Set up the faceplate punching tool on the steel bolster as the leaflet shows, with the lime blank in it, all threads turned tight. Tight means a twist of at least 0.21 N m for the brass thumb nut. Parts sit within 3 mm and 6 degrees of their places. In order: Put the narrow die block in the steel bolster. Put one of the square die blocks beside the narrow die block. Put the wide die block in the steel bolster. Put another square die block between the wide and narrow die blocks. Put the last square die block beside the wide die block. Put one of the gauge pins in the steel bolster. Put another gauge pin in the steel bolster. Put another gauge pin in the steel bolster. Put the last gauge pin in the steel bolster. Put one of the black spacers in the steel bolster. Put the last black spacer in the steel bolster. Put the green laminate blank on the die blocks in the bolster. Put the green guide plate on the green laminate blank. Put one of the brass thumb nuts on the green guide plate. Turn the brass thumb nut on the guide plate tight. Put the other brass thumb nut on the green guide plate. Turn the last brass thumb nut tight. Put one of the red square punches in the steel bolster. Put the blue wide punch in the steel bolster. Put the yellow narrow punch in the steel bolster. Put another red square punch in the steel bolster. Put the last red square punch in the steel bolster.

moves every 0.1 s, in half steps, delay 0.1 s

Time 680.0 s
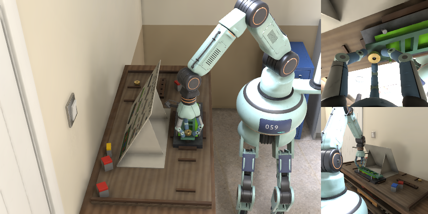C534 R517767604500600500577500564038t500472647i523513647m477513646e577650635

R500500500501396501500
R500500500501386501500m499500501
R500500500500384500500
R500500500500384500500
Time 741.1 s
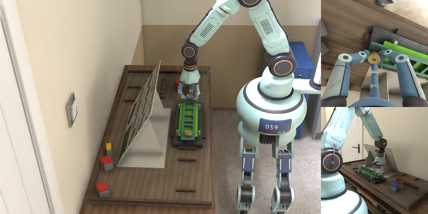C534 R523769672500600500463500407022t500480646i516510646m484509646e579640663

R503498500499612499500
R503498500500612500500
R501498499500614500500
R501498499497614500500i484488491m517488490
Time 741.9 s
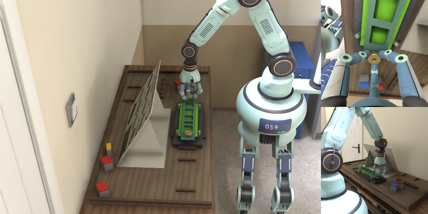C534 R523769673500600500408500539023t500480646i516510646m483510646e579640663

R503500497499614499500
R501500496497612500500
R501500496499612501500
R500500497500612500500
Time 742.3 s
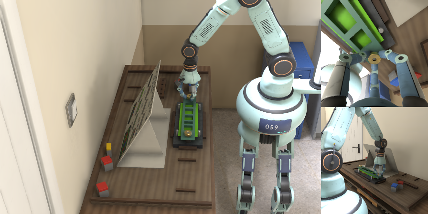C534 R523769673500600500478500598023t500480646i516510646m484510646e579640663

R500500497500614500500
R500500497500614500500
R500500497497614500500
R500500497497612500500
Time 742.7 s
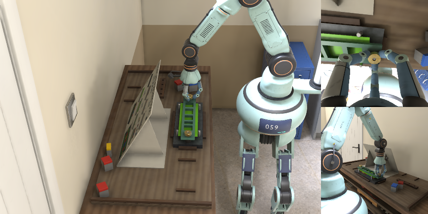C534 R523769673500600501558500581022t500480646i517510646m484510646e579640663

R500500497500612500500
R497500497500606500500i482488489m515487490
R499500499500566500500
Ri480491488m514486490
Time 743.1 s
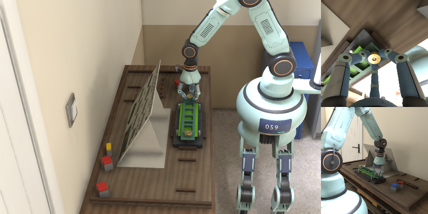C534 R523769672500600500599500513023t500480646i519508647m485510646e579640663

R499500499499504501500i478493488
hold
Ri477494489
Rt500510495i483494492m511490493
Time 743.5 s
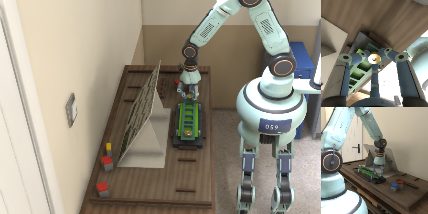C534 R523769672500600500600500502024t500480646i520507647m485510646e579640663

Rt500504499i494498498m504496498
Rt500499500i501500500m499500500
Rt500497500i503501500m497501500
Rt500495500i505502500m496502500
Rt500494500i504504499m493503500
Rt500496500i502505499m494502500
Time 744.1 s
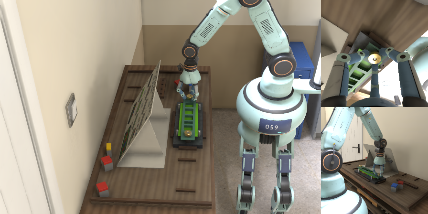C534 R523769672499600500600501502032t500476646i523509647m481512646e579640663

Ri500504500
R500500500500492500500
R500500500501454499500
R500500500501412499500i499500500
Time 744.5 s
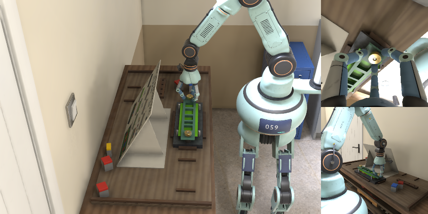C534 R523769672500600500600500509039t500473646i524513647m477514646e579640663

R500500500500392500500m500500501
R500500500500386500500
R500500500500386500500
R500500500500386500500
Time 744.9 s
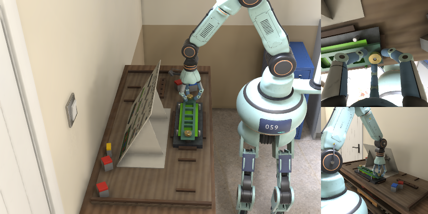C534 R523769672500600500563500578038t500473646i524513647m476513647e579640663

R500500500500388500500
R500500500501388501500
R500502500501388501500
R500502500500388500500
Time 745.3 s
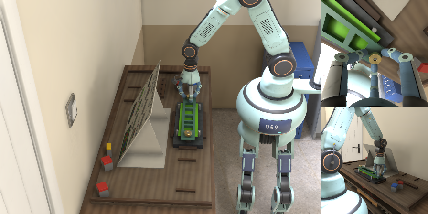C534 R523768672500600500484500599038t500473646i524513647m476513647e579640663

R500500500500386500500
R499500501500386500500
R500500500500388500500
R500500500500388500500
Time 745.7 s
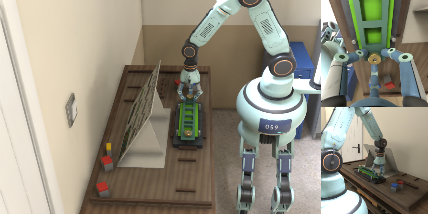C534 R523769672500600500415500553038t500473646i523513647m477514647e579640663

R500500500501388501500
R500500500503388500500
R500500500501388499500
R499500499500388500500
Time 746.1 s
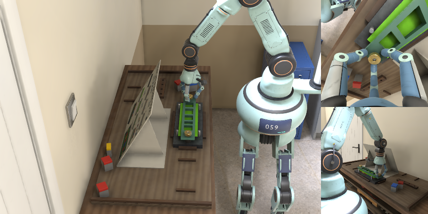C534 R523768672500600500404500472039t500473646i523513647m473511647e579640663

R499502499500386500500m504502499
R500502497500386500500m504504499
R500500500500386500500
R500500500501386501500m501501500
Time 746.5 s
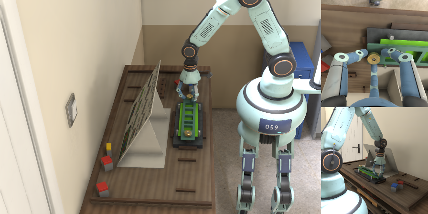C534 R523769672500600500448500415038t500473646i523513646m476512646e579640663

R500500500501388501500
R500500500501388499500m499500500
R500500500501388499500
R500500500501396501500t500504500i496498500m503498500
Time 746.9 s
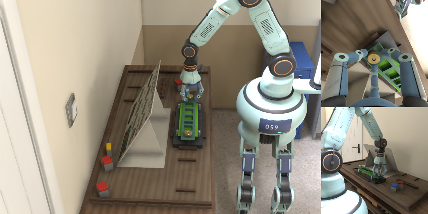C534 R523769672500600500540500408038t500473646i523513646m477514646e579640663

R500500500501436501500
R500500500500476500500t500504500i496498500
Rt500504500i496498500m504498500
Rt500504500i496498500m504498500
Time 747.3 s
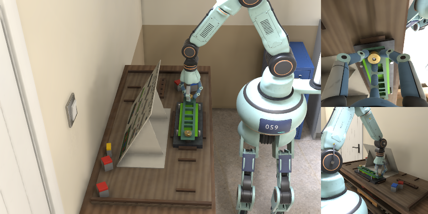C534 R523769672500600500572500431030t500477646i519511646m480512646e579640663

Rt500504500i496498500m504498500
Rt500499500i500499500m504497500
Rt500504499i495497498m504497498
Rt500510496i488493494m511493494
Rt500514494i483490491m515491491
R500500500500508500500
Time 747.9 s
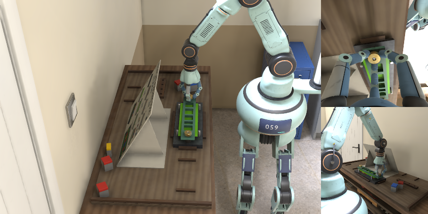C534 R523769672500600500572500431024t500479647i517510646m483510646e579640663

R500500500500546500500t500513494
R500500500500588500500m514491492
R500500500499608501500i484490491m515490492
R500500500499612501500t500514493i483490490m516490491
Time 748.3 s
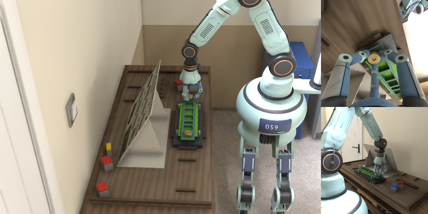C534 R523769672500600500536500407023t500480646i516510646m484510646e579640663

R500500500499614499500t500515493
R500500500499614499500i483489490m516489490
R501500499500612500500
R501500499500612500500
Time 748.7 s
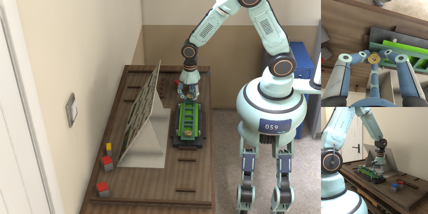C534 R523769672500600500462500407023t500480646i516510646m484510646e579640663

R503500500499612501500
R503500500499612501500
R501500499497612500500
R501500499499614499500
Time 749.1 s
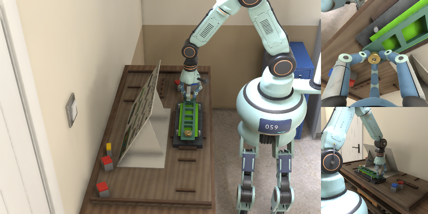C534 R523769672500600500403500476023t500480646i515510646m483510646e579640663

R501500499500614500500
R503500497499614501500
R503500497499612501500
R501500499500612500500
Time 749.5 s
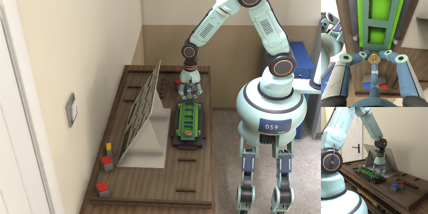C534 R523769673500600500418500557023t500481646i515511646m483511646e579640663

R501500499499614499500
R501500496499614501500
R500500497499612501500
R500500497500614500500
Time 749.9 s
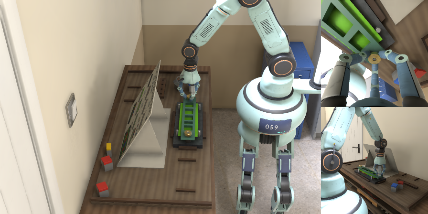C534 R523769673500600500488500599023t500481646i516510646m484511646e579640663

R500498497499612499500
R500498497499612501500i483488490m515487490
R500500497500614500500
R500500497500612500500
